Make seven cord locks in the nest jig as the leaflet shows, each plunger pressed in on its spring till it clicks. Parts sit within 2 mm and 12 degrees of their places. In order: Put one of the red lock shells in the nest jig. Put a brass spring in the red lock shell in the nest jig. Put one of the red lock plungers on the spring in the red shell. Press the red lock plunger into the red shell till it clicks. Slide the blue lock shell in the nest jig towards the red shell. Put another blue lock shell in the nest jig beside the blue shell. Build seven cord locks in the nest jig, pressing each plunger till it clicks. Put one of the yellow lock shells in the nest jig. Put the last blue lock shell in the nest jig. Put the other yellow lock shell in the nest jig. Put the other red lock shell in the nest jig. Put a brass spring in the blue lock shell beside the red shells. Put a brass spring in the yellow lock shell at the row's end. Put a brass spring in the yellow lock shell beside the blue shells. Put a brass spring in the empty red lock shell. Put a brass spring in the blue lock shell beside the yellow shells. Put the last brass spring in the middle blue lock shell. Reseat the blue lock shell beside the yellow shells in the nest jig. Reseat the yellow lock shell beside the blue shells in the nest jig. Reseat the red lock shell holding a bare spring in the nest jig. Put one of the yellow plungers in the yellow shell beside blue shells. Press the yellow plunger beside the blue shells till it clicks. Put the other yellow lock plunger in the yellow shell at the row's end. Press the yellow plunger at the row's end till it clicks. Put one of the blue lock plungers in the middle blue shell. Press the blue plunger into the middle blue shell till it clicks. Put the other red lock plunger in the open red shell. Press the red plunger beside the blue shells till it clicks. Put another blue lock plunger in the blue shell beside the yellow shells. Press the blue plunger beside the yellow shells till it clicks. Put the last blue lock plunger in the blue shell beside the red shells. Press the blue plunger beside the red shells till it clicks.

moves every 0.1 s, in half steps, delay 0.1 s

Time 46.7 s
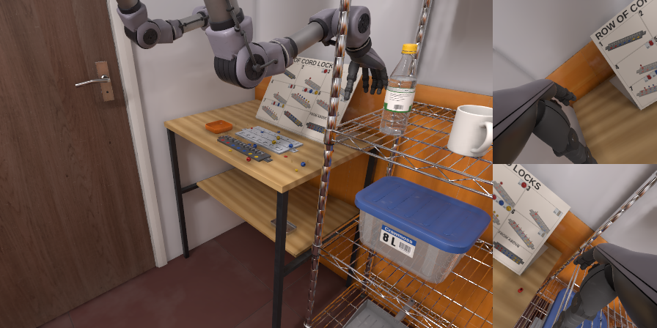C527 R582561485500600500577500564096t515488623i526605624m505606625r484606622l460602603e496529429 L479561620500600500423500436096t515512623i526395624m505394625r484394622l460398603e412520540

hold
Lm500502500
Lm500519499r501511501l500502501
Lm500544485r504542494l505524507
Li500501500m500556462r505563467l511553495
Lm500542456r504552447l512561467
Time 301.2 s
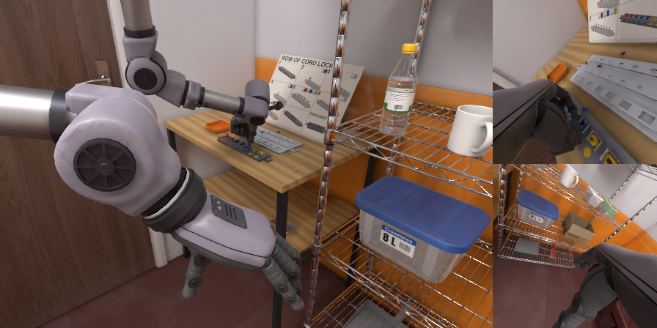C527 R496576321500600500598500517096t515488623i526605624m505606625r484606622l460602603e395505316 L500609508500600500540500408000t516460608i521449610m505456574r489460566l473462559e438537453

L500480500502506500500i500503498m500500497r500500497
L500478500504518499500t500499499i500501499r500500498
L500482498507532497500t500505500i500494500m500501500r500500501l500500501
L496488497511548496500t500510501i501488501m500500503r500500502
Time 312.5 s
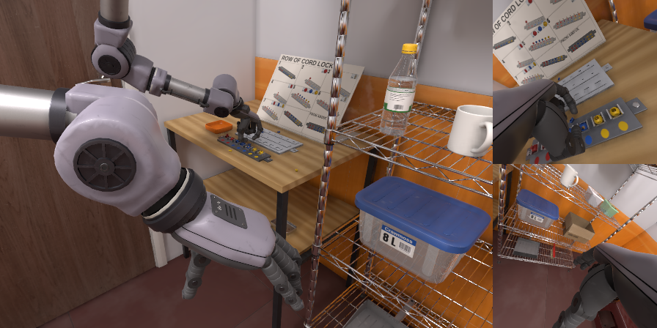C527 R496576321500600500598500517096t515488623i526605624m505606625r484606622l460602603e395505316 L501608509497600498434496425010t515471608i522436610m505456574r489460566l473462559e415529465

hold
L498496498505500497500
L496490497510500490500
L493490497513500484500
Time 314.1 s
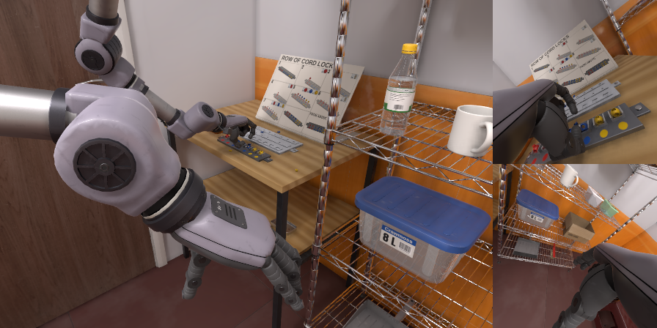C527 R496576321500600500598500517096t515488623i526605624m505606625r484606622l460602603e395505316 L499608507533590528442543431010t515471608i522436610m505456574r489460566l473462559e407526463

L500504500500500498500
hold
L500502498
hold
hold
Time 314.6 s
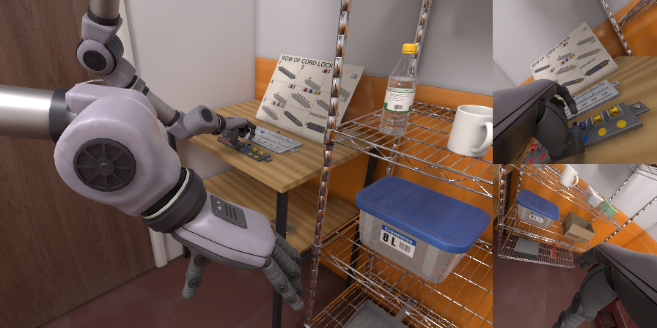C527 R496576321500600500598500517096t515488623i526605624m505606625r484606622l460602603e395505316 L499609507535589529442545432010t515471608i522436610m505456574r489460566l473462559e408527463

L502506502
L505512505
L507514505
L507514503
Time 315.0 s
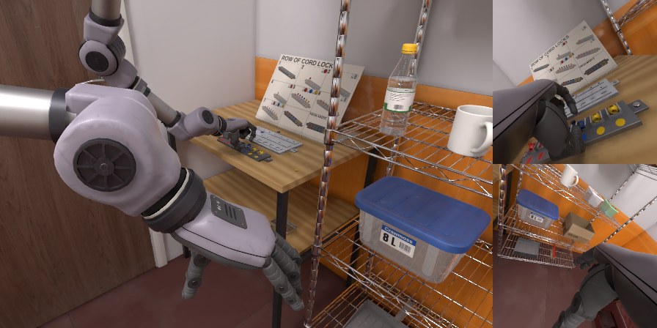C527 R496576321500600500598500517096t515488623i526605624m505606625r484606622l460602603e395505316 L499611508535589529442545432010t515471608i522436610m505456574r489460566l473462559e409527463

L504512503
L502508502
L502504502
L502504502
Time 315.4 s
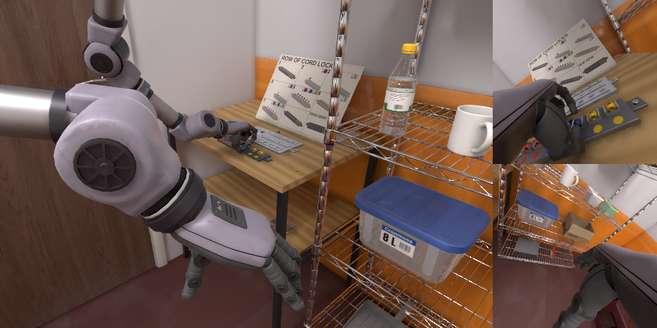C527 R496576321500600500598500517096t515488623i526605624m505606625r484606622l460602603e395505316 L500613508535589529442545432010t515471608i522436610m505456574r489460566l473462559e411528463

hold
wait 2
Lt500497500i500504500
Lt500495500i500505500
Li500505500
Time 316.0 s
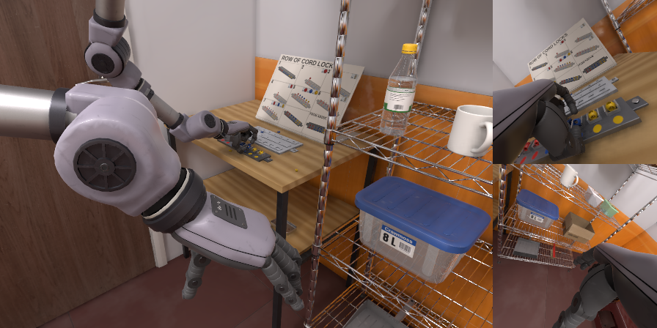C527 R496576321500600500598500517096t515488623i526605624m505606625r484606622l460602603e395505316 L500614509535589529442545432009t516470608i522437610m505456574r489460566l473462559e412528464

Li500505500
Lt500498500i500505500
Lt500498500i500505500
Lt500497500i500505500
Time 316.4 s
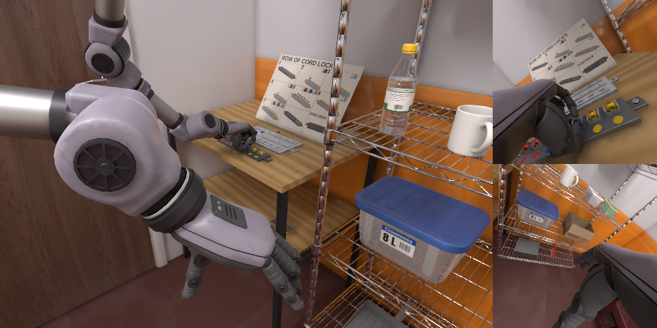C527 R496576321500600500598500517096t515488623i526605624m505606625r484606622l460602603e395505316 L500613509535589529442545432001t516466608i522443610m505456574r489460566l473462559e412528464

Lt500500499i500502499
Lt501498498i500503497m500500498r500500498l500500498
Lm500500497r500500497
Lt501495498i500504498m500500497l500500497
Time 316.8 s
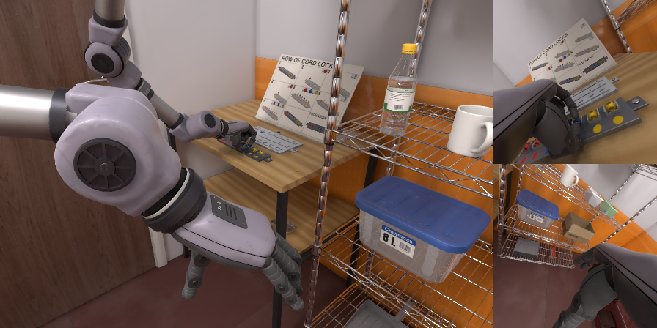C527 R496576321500600500598500517096t515488623i526605624m505606625r484606622l460602603e395505316 L500613508535589529442545432000t515466608i522446610m505456574r489460566l473462559e412528464

L502500500m500500497r500500497
Lm500500497r500500497l500500498
Lm500500497l500499498
hold
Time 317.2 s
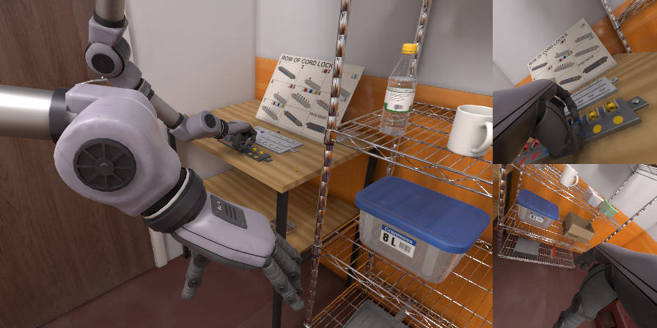C527 R496576321500600500598500517096t515488623i526605624m505606625r484606622l460602603e395505316 L501614509535589529442545432000t515466608i522446610m505456570r489460562l473462556e412528464

L500500500500500502500m500500498r500499498l500499498
L500498500497500506500
L502496502492500509500
L504494503487500514500
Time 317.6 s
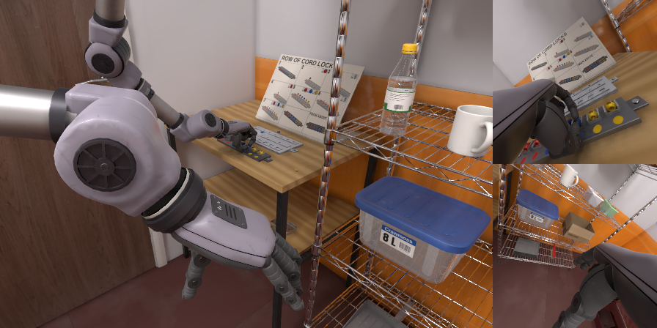C527 R496576321500600500598500517096t515488623i526605624m505606625r484606622l460602603e395505316 L501613509533590528441543431000t515466608i522446610m505456567r488459559l473461554e412528463

L505494505485500517500
L503494505484500521500
L503496505481498525500
L503498505479498527500
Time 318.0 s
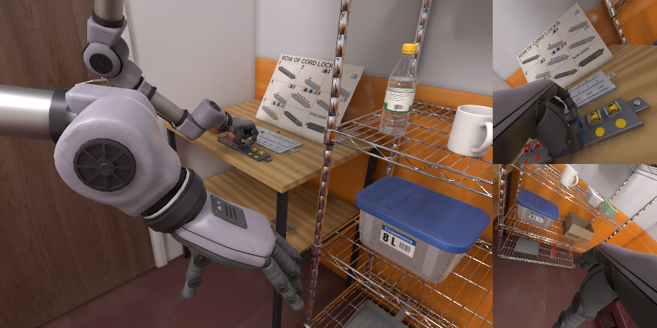C527 R496576321500600500598500517096t515488623i526605624m505606625r484606622l460602603e395505316 L501612509522596518437529428000t515466608i522446610m505456567r488459559l473461553e411529462

L504500501479500527500
L504500503478500528500
L504500501481500527500
L504500501483502523500
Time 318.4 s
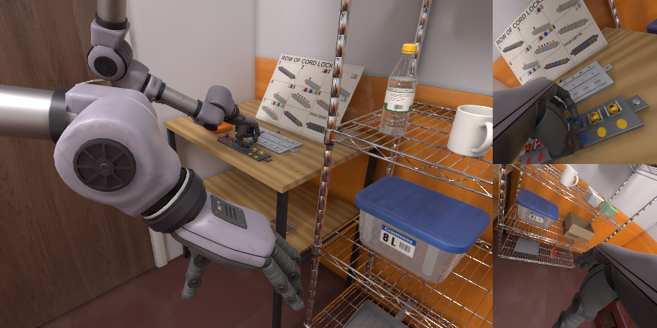C527 R496576321500600500598500517096t515488623i526605624m505606625r484606622l460602603e395505316 L501612509504600503434505425000t515466608i522446610m505456567r488459559l473461553e415530462

L500502500486500518500
L500500502492500511500
hold
L500500500
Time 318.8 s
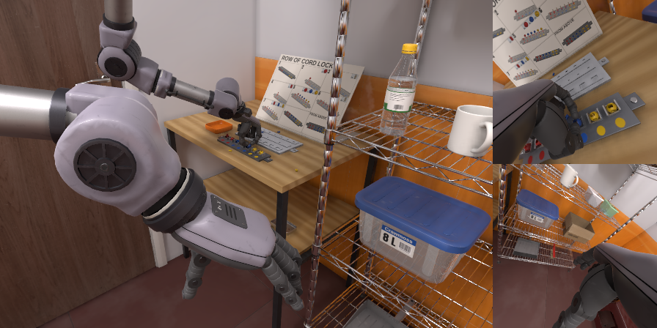C527 R496576321500600500598500517096t515488623i526605624m505606625r484606622l460602603e395505316 L501613509492599493434490425000t515466608i522446610m505456567r488459559l473461553e419531465

hold
L500496500
L500488500
L500484500505500505500
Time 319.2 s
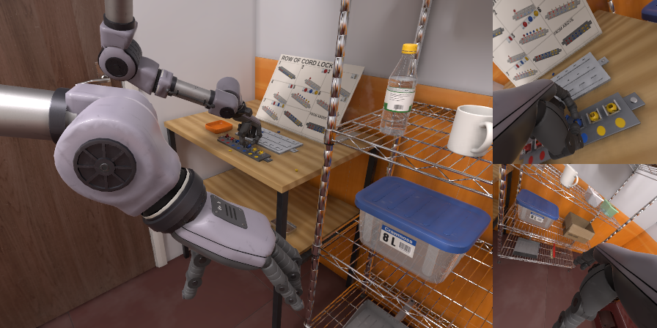C527 R496576321500600500598500517096t515488623i526605624m505606625r484606622l460602603e395505316 L501612509492599493434489426000t515466608i522446610m505456567r488459559l473461553e419531465

L502484498516500513500
L505486495527500521500
L505488493530500524500
L505488495530500526500
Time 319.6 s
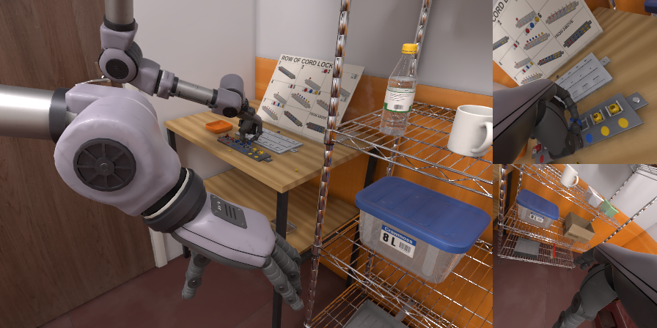C527 R496576321500600500598500517096t515488623i526605624m505606625r484606622l460602603e395505316 L501609509483599504435492425000t515466608i522446610m505456567r488459559l473461553e421532461

L503488496530500526500
L505490497530500526500
L503498494530500524500
L503502494530500524500
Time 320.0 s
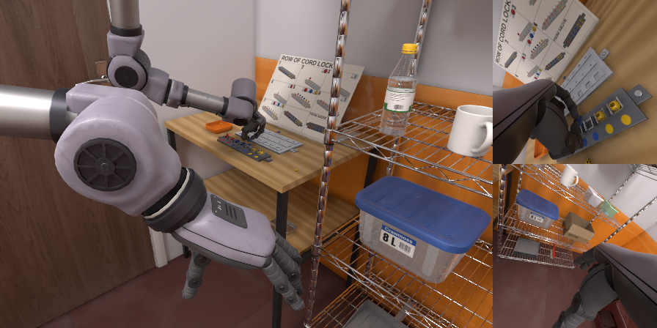C527 R496576321500600500598500517096t515488623i526605624m505606625r484606622l460602603e395505316 L501606509466591524436496423000t515466608i522446610m505456567r488459559l473461553e428536452

L503504494532500526500
L505504497530500526500
L505504497530500526500
L503504496525500521500
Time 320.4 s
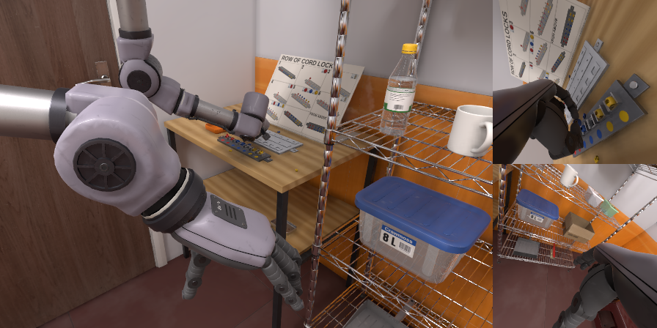C527 R496576321500600500599500517096t515488623i526605624m505606625r484606622l460602603e395505316 L501606509451576542436502423000t515466608i522446610m505456567r488459559l473461553e438538446

hold
L500500500504500503500
hold
L498500502495500495500
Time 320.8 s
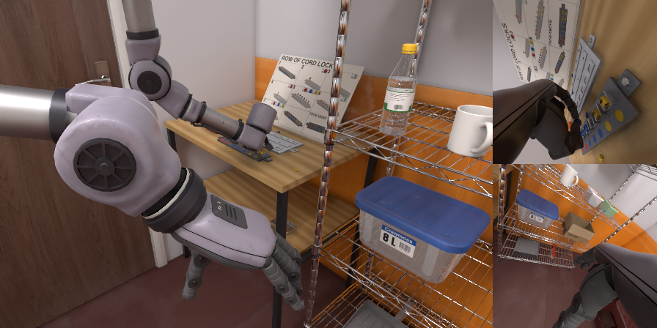C527 R496576321500600500599500517096t515488623i526605624m505606625r484606622l460602603e395505316 L501606508444566550436504423000t515466608i522446610m505456567r488459559l473461553e443539444

L498498502485500485500
L495496505473500479500
L497496506470500476500
L497496504470500474500
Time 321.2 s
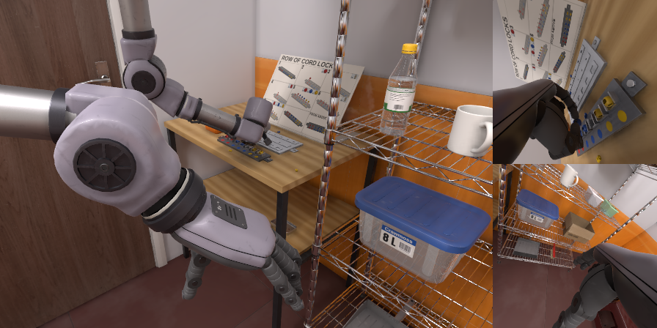C527 R496576321500600500598500517096t515488623i526605624m505606625r484606622l460602603e395505316 L501606509452578541436501423000t515466608i522446610m505456567r488459559l473461553e436538447

L497496504470500474500
L495500505470500476500
L497504506470500476500
L497510504470500474500
